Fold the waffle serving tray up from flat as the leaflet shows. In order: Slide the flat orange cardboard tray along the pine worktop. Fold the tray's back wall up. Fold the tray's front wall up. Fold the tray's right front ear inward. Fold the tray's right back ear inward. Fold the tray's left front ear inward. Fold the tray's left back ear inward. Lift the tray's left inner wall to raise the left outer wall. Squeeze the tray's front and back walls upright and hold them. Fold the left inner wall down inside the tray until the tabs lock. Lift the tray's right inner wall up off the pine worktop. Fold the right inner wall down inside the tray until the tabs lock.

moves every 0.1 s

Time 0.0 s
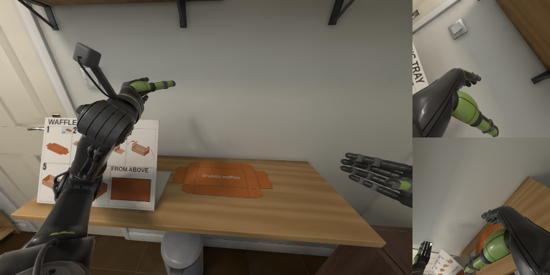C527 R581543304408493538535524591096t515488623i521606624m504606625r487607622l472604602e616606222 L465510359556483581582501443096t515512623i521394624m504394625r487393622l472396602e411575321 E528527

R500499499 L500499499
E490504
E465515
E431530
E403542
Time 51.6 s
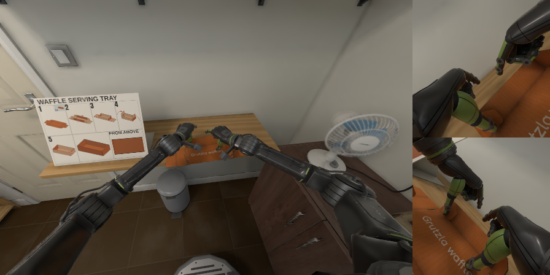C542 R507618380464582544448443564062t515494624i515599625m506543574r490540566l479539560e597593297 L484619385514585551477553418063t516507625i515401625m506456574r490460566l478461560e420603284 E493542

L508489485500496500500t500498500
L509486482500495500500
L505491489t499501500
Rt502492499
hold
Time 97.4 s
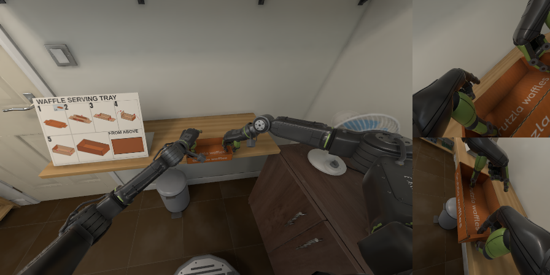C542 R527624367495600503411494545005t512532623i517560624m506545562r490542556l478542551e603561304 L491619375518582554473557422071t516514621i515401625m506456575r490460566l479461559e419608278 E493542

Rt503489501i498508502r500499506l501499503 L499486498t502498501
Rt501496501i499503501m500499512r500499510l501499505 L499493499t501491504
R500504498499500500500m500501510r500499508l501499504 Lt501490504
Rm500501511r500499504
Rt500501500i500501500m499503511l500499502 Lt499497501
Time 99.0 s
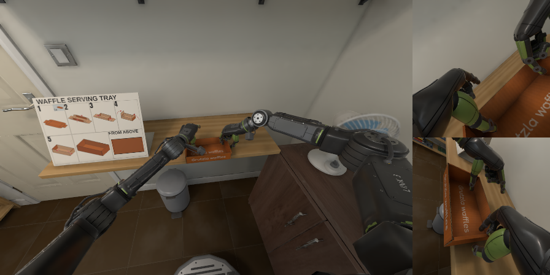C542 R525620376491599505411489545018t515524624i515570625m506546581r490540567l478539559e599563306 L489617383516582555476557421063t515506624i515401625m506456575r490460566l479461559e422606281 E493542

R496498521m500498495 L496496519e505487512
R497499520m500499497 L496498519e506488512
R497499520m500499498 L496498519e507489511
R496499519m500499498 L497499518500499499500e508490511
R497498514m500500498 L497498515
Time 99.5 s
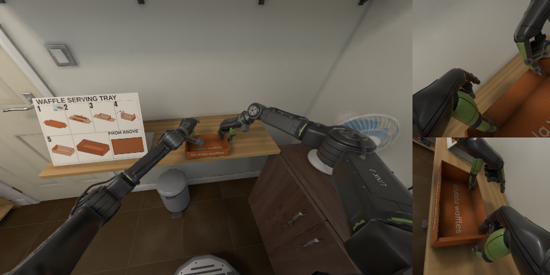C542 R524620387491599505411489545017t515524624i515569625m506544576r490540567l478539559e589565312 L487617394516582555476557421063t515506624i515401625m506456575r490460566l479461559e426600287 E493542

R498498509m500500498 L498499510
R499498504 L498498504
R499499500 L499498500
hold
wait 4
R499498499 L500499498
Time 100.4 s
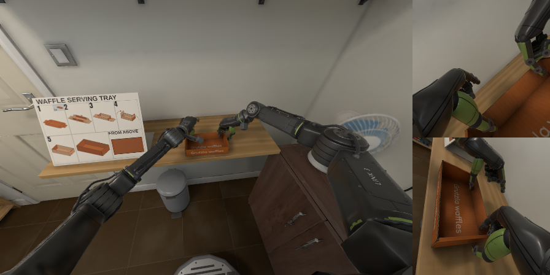C542 R523621389491599505411490545017t515524624i515569625m506544575r490540567l478539559e586566313 L487617396516582555477557421063t515506624i515401625m506456575r490460566l479461559e427599289 E493542

hold
hold
hold
R499485492t500488500i500513500 L499484492500501500500
R499472486500502500500t500476500i500524500e514482496 L498469485500502500500
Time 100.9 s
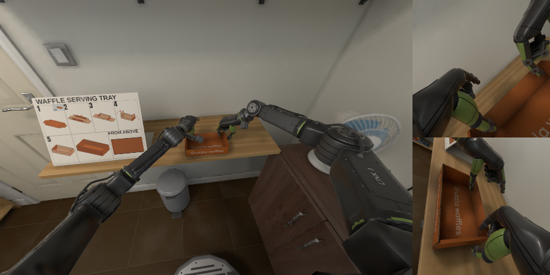C542 R523617387491599505411489545026t515519624i515576626m506544575r490540567l478539559e588565312 L487613394517582555476557422063t515506624i515401625m506456575r490460566l479461559e426598288 E493542

R502467480502504502500t501472500i500527500e525479489 L495466475501502500500
R504470475504506505500 L493474466500502500500
R508474472506508509500 L492479459500502500500
R510476470507509511500 L491481455500502500500
R510477469508509511500 L490483454500502500500
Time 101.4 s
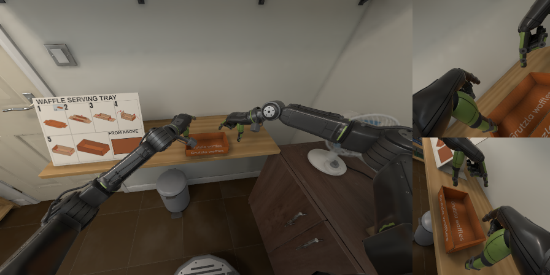C542 R527602375478596517421473555062t515494624i515599625m506544575r490540567l478539559e607557301 L483600374519582555473558423063t515506624i515401625m506456575r490460566l479461559e412599282 E493542

R509476468508509511500 L490483453499502500500e473498483
R509477468508510512500 L490483452499502500500
R508477470508509512500 L490484455500502500500
R505486480505506507500 L493490471500502500500
R501495493501502502500
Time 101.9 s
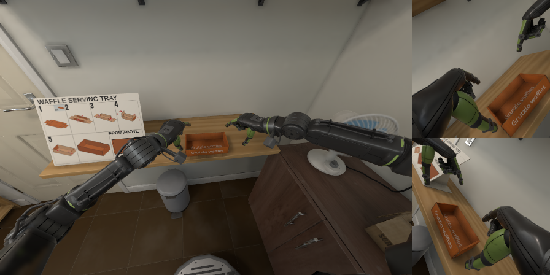C542 R531592362466588533435453560062t515494624i515599625m506544575r490540567l478539559e622556285 L479593355520581554471558424063t515506624i515401625m506456575r490460566l479461559e401599274 E493542

hold
hold
hold
hold
R499497497 L500498497
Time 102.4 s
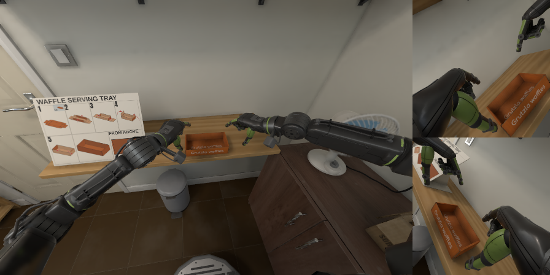C542 R531592362466588532435453560062t515494624i515599625m506544575r490540567l478539559e622555285 L479594355521582554471558424063t515506624i515401625m506456575r490460566l479461559e401599274 E493542

R499497497 L499498497
L499498498
hold
hold
hold
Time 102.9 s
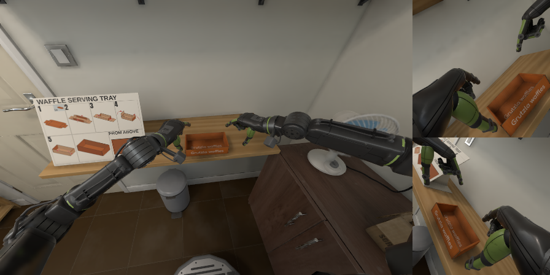C542 R531592362466588532435453560062t515494624i515599625m506544575r490540567l478539559e622555284 L479593355521582554471557424063t515506624i515401625m506456575r490460566l479461559e401598274 E493542

hold
hold
hold
hold
hold
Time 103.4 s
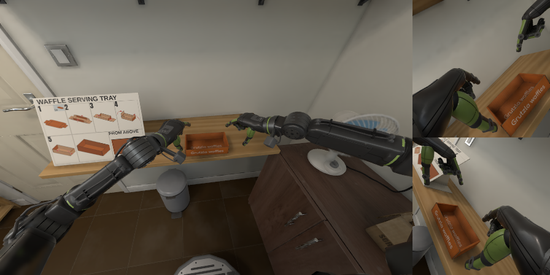C542 R531592362466588532435453560062t515494624i515599625m506544575r490540567l478539559e622555284 L479593355521582554471558424063t515506624i515401625m506456575r490460566l479461559e400598274 E493542

done
